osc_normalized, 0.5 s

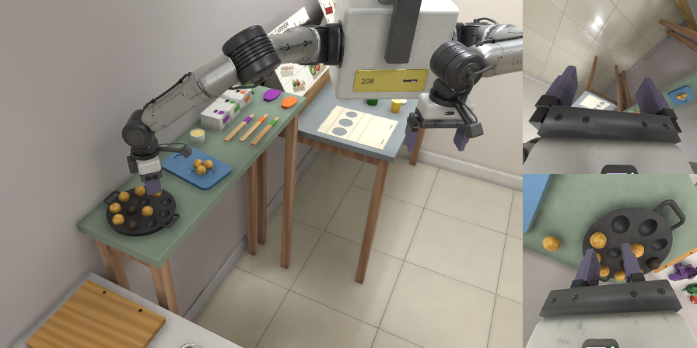R 353 -662 1004, -1 1 -100, 95 33 0, 37. L 493 -12 1230, 0 0 -100, 0 -100 0, 94. Base. Camera 1282 -386 1793, -77 1 -63, 1 100 0

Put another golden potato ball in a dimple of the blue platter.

[0.431, -0.444, -0.059, 0.000, 0.000, 0.000, 0.20, 0.000, 0.000, 0.000, 0.000, 0.000, 0.000, -1.00, 0.000, 0.000, 0.000]
